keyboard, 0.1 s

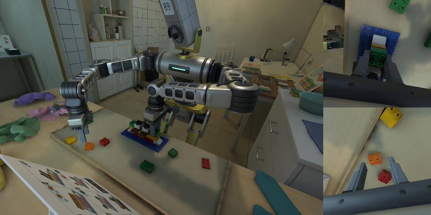R -304 422 481, 0 100 0, -23 0 97, 45. L -8 418 526, 1 100 0, -52 0 -86, 30. Base. Camera 493, 2 49 87, 100 -5 0

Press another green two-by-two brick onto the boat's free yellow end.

L> r6 x29
